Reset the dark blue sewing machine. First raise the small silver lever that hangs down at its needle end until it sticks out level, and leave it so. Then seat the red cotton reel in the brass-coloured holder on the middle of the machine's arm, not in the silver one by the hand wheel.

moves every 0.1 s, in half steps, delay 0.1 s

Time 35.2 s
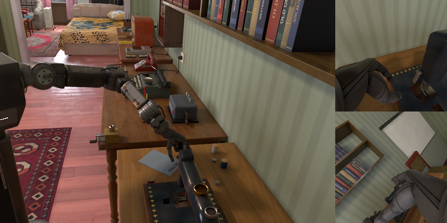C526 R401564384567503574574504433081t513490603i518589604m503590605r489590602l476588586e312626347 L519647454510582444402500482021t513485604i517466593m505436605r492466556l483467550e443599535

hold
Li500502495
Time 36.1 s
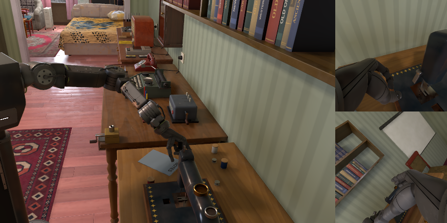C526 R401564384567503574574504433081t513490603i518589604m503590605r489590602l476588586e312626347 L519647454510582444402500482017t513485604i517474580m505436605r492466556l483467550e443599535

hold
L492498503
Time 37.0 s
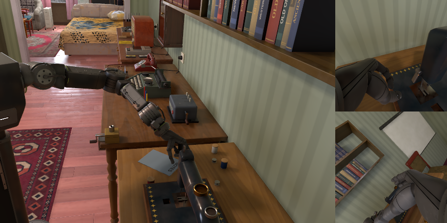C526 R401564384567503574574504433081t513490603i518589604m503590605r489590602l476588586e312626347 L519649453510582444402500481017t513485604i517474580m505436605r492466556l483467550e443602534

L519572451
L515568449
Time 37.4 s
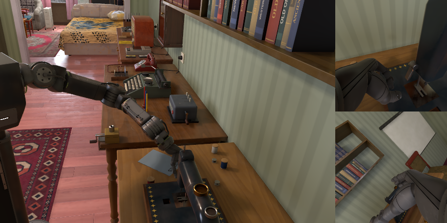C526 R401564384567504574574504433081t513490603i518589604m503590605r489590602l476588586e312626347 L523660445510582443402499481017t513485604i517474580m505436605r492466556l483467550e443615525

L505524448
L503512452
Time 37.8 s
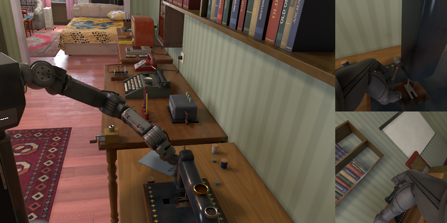C526 R401564384567503574574504433081t513490603i518589604m503590605r489590602l476588586e312626347 L525664437510582443402500481017t513485604i517474580m505436605r492466556l483467550e444622516

L499486482
L496480494
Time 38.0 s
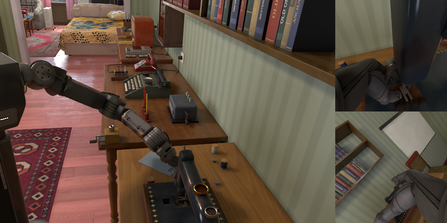C526 R401564384567503574574504433081t513490603i518589604m503590605r489590602l476588586e312626347 L525664434511582443402500481017t513485604i517474580m505436605r492466556l483467550e445624513

L494476508
L491474519
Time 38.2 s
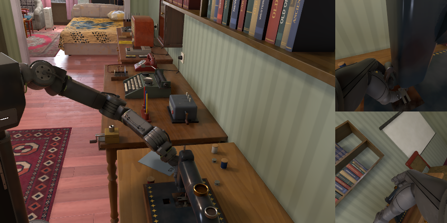C526 R401564384567503574574504433081t513490603i518589604m503590605r489590602l476588586e312626347 L525662434511582443402500481017t513485604i517474580m505436605r492466556l483467550e445623512

L490476527
L490474531
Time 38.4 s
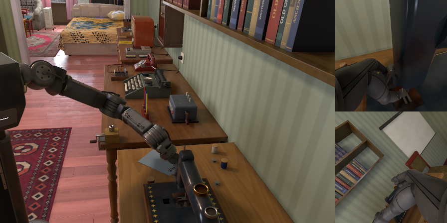C526 R401564384567503574574504433081t513490603i518589604m503590605r489590602l476588586e312626347 L525660435511582443402500481017t513485604i517473582m505436605r492466556l483467550e445622513

L490472531i499502495
L490466527i498503493
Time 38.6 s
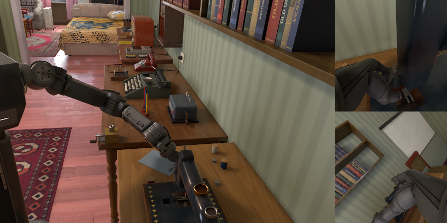C526 R401564384567503574574504433081t513490603i518589604m503590605r489590602l476588586e312626347 L525659437511582443402500481018t513485604i517472583m505436605r492466556l483467550e445621516

L491466521i497505491
L491468515i498506490
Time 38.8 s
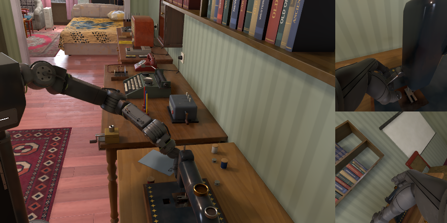C526 R401564384567503574574504433081t513490603i518589604m503590605r489590602l476588586e312626347 L524657439511582443402500481018t513485604i516472582m505436605r492466556l483467550e445620518

L493472512i499506489
L494476508i502506490
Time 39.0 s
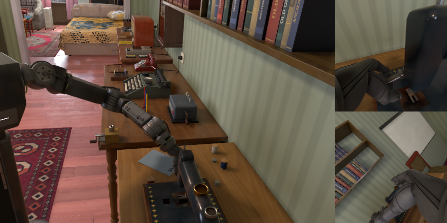C526 R401564384567503574574504433081t513490603i518589604m503590605r489590602l476588586e312626347 L524655440511582443402500481017t513485604i515474579m505436605r492466556l483467550e445618519

Li502505492
L494484504500500498500i503503496
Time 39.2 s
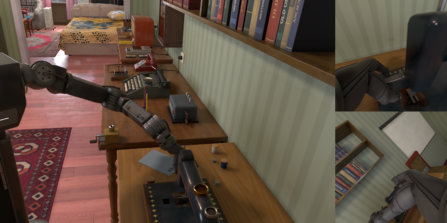C526 R401564384567504574574504433081t513490603i518589604m503590605r489590602l476588586e312626347 L524654440510582444402499481016t513485604i516475578m505436605r492466556l483467550e445617520

Li502502497
Li501500498
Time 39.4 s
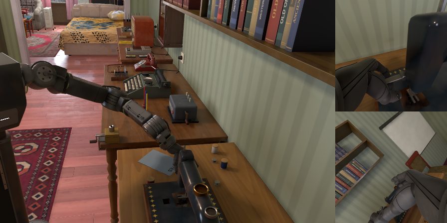C526 R401564384567504574574504433081t513490603i518589604m503590605r489590602l476588586e312626347 L524654440511582444402500481016t513485604i517475579m505436605r492466556l483467550e445617520

Li500500497
Li499500496
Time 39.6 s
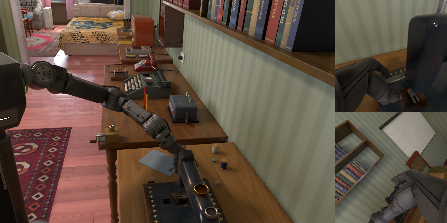C526 R401564384567504574574504433081t513490603i518589604m503590605r489590602l476588586e312626347 L524654441511582443402500481017t513485604i517473581m505436605r492466556l483467550e445617521

L493494512t500503500i502461523m500497500e506494494
L488502529t500508500i505439521m500492500
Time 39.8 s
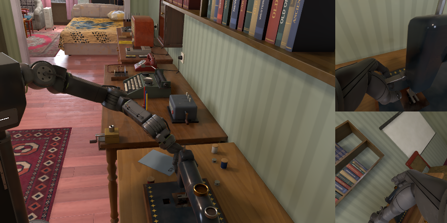C526 R401564384567504574574504433081t513490603i518589604m503590605r489590602l476588586e312626347 L524653441511582443402500481018t513485604i517471583m505436605r492466556l483467550e445617521

L474512559t500513500i506435510m500487500
L461518586502498502500t500512500i502474500m500488500
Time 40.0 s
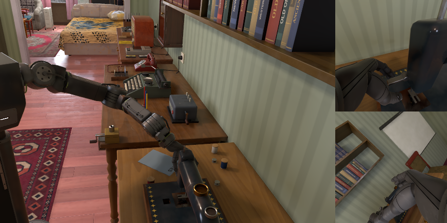C526 R400564384567503574574504433081t513490603i518589604m503590605r489590602l476588586e312626347 L523653443512582443402501481048t513490604i520427605m505431605r492466556l483467550e445616522

L440520600502494502500t500508500i499502501
L414524597502488502500i498512503
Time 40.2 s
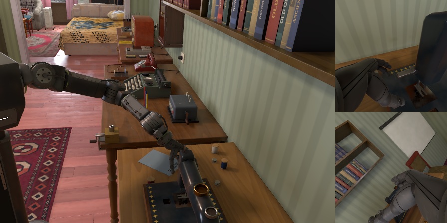C526 R401564384567503574574504433081t513490603i518589604m503590605r489590602l476588586e312626347 L521654449512582444402500480068t513498604i522411603m505423605r492466556l483467550e443612527

L392528588504482502500e486382559
L379534575506478500500e507350522
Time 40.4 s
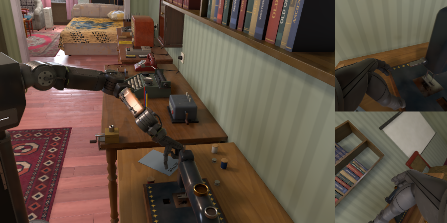C526 R401564384567503574574504433081t513490603i518589604m503590605r489590602l476588586e312626347 L515656457513582444403500477067t513500604i520419605m505421605r492466556l483467550e441604535

L376538560506480502500e525352490
L376540556504480502500i500501500e524390473
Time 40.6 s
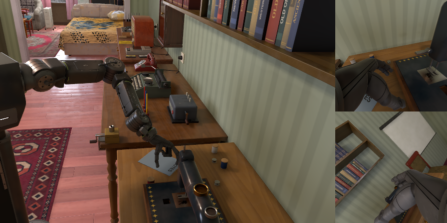C526 R401564384567503574574504433081t513490603i518589604m503590605r489590602l476588586e312626347 L506659463517583447404501471066t513500604i520421605m505421605r492466556l483467550e441592539

L391534549502484502500e513438479
L411528545500486502500e502476494
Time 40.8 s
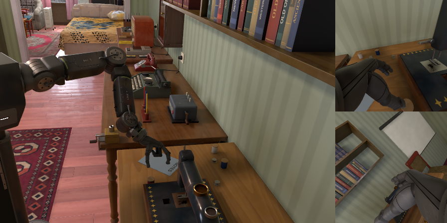C526 R401564384567503574574504433081t513490603i518589604m503590605r489590602l476588586e312626347 L497662467519583448406501466066t513500604i520421605m505421605r492466556l483467550e443580536

L438520532500490502500
L463510520
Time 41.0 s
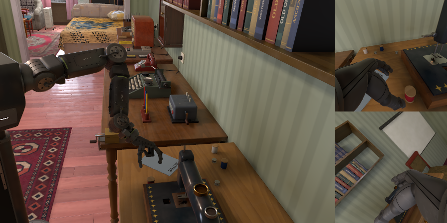C526 R401564384567503574574504433081t513490603i518589604m503590605r489590602l476588586e312626347 L491664470521583449407500462066t513500604i520421605m505421605r492466556l483467550e444576535

L481506511502496500500
L490502505
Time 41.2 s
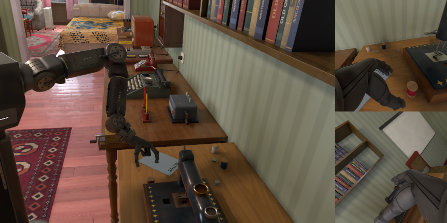C526 R401564384567503574574504433081t513490603i518589604m503590605r489590602l476588586e312626347 L488665471521583449408500461066t513500604i520421605m505421605r492466556l483467550e444576535

hold
hold
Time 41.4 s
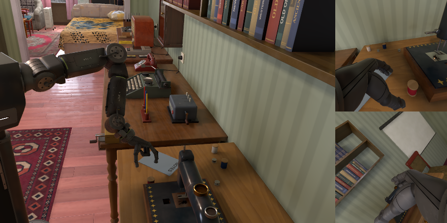C526 R401564384567503574574504433081t513490603i518589604m503590605r489590602l476588586e312626347 L488665471522584450408500460066t513500604i520421605m505421605r492466556l483467550e443576535

L501510488498500500500t500496500i500504500m500503500
L508522474496500498500t500494500i500506500m500505500
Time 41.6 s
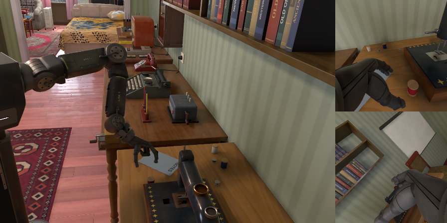C526 R401564384567503574574504433081t513490603i518589604m503590605r489590602l476588586e312626347 L488665471522584450408500460066t513500604i520422605m505421605r492466556l483467550e443576535

L514534463494500498500i500506500m500505500
L519540459492500496500t500495500i500506500m500505500
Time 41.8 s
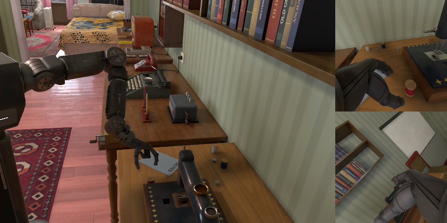C526 R401564384567503574574504433081t513490603i518589604m503590605r489590602l476588586e312626347 L489667469522583449408500460058t513496604i520426605m505425605r492466556l483467550e443580537

L517542459t500495500i500506500m500505500
L514542463t500495500i500506500m500505500
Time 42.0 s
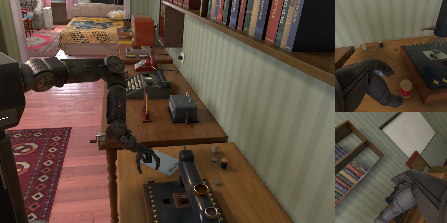C526 R401564384567504574574504433081t513490603i518589604m503590605r489590602l476588586e312626347 L491671466523582447408500460052t513493604i520429605m505428605r492466556l483467550e440591539

L510540469t500495500i500505500m500505500
L506534472t500495500i500505500m500505500
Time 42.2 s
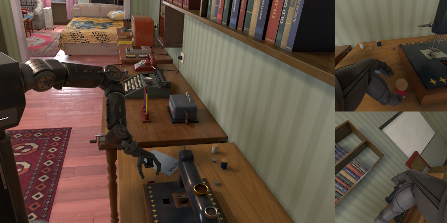C526 R401564384567504574574504433081t513490603i518589604m503590605r489590602l476588586e312626347 L492674463523581446408500460046t513490604i520433605m505431605r492466556l483467550e437602540

L501524482t500496500i500505500m500505500
Lt500496500i500504500m500505500
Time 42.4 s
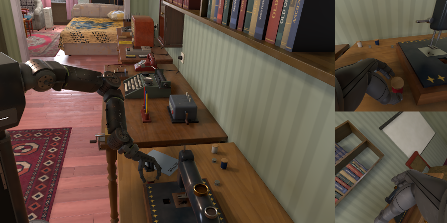C526 R401564384567503574574504433081t513490603i518589604m503590605r489590602l476588586e312626347 L493677460523581446408500460040t513487604i520436605m505434605r492466556l483467550e435609539

Lt500496500i500504500m500505500
Lt500496500i500504500m500504500
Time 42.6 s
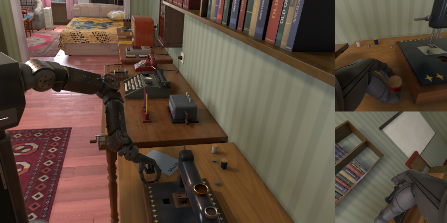C526 R401564384567503574574504433081t513490603i518589604m503590605r489590602l476588586e312626347 L493678459523581446408500460035t513485604i520439605m505437605r492466556l483467550e435611538

Lt500496500i500504500m500504500
Lt500496500i500504500m500504500
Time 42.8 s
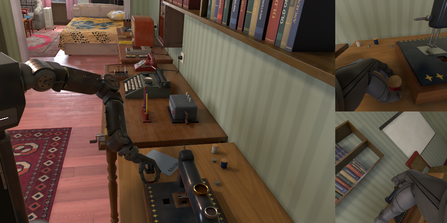C526 R401564384567503574574504433081t513490603i518589604m503590605r489590602l476588586e312626347 L493678459523581446408500460030t513483604i520441605m505440605r492466556l483467550e435612538

Lt500496500i500504500m500504500
Lt500496500i500504500m500504500
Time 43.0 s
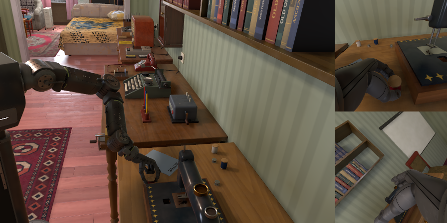C526 R401564384567503574574504433081t513490603i518589604m503590605r489590602l476588586e312626347 L493678459523581446408500460025t513481604i520443605m505442605r492466556l483467550e435612538

Lt500501500i500499500m500504500
Lm500504500
